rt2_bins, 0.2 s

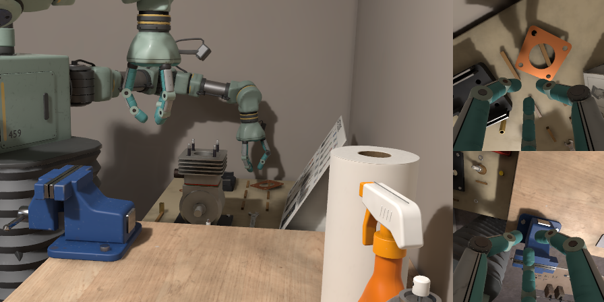R 481 -57 349, 0 0 -100, 11 -99 0, 22, tips 0 -19 146, 16 10 147, -16 10 146. L 336 733 75, 10 6 -99, 90 43 12, 25, tips 0 21 146, 18 -10 147, -18 -10 147. Base. Camera 1046 -886 494, -44 88 -21, 89 45 3

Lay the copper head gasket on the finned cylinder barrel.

0 128 128 128 128 128 128 215 128 128 128 128 128 128 128 128 128 127 137 114 129 126 113 209 128 128 128 128 128 128 128 128 128 128 128 128
